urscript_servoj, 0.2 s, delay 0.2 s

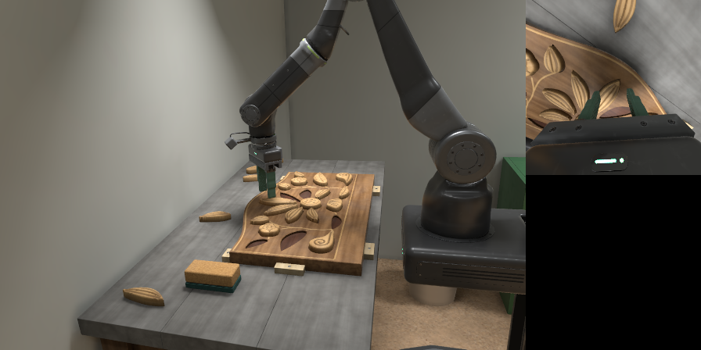R joints -3 37 94 0 49 -37, 520 -43 866, -1 0 -100, 64 -77 0, 48. Torso joints 412. Base. Camera 212 954 1259, 29 -90 -32, -96 -28 -7
servoj([-0.0488, 0.6490, 1.6442, -0.0041, 0.8542, -0.6431])
rq_move(143)
set_torso([0.412])
set_base([0.000, 0.000, 0.0000])

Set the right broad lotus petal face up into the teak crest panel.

servoj([-0.1269, 0.8008, 1.3518, -0.0010, 0.9891, -0.2576])
set_base([0.000, 0.000, 0.0005])
